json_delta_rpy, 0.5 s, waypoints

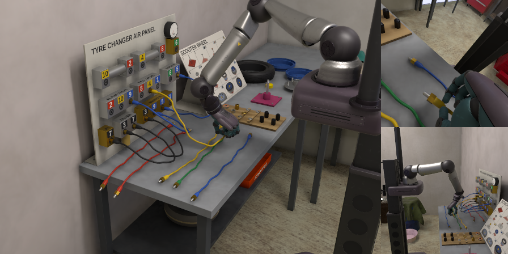R 429 -26 849, 17 -16 -97, -95 -29 -11, 1, tips 17 34 107, 19 56 109, 6 45 62, -10 42 56, -22 42 51. Base. Camera -173 1310 1616, 44 -78 -45, -87 -50 1

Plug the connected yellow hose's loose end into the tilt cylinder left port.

{"arm": {"position": {"x": -4.7, "y": 4.2, "z": -44.0}, "rotation": {"roll": 0.5, "pitch": 0.6, "yaw": -1.0}, "grip": 0.00, "thumb": {"thumb_x": 2.3, "thumb_y": 16.3, "thumb_z": -9.8}, "index": {"index_x": 3.3, "index_y": -16.2, "index_z": -11.5}, "middle": {"middle_x": 0.0, "middle_y": 0.0, "middle_z": -0.1}, "ring": {"ring_x": -0.5, "ring_y": -0.5, "ring_z": 0.7}, "little": {"little_x": 0.4, "little_y": 0.0, "little_z": -0.2}}, "base": {"forward": 0.2, "left": -0.1, "turn_left": 0.0}}
